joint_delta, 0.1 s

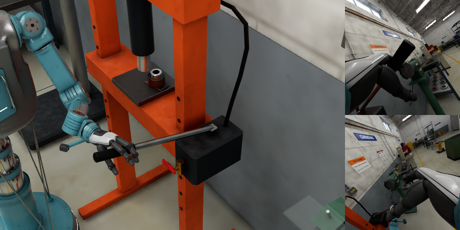R joints 100 37 -41 125 -112 82 -56, 409 -40 1464, 22 91 -36, 97 -24 1, 96, tips 15 -12 123, 21 106 124, 4 106 125. L joints 28 14 -21 100 -38 -52 63, 641 242 1087, 76 12 -64, -57 -35 -74, 83, tips 15 3 124, 21 -94 126, 4 -96 125. Torso joints 389. Camera 1538 -184 2135, -62 42 -66, 58 81 -3

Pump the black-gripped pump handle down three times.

R501500500498501500499500 L534514532548591456463499t500499500i500502500m500500500 T499
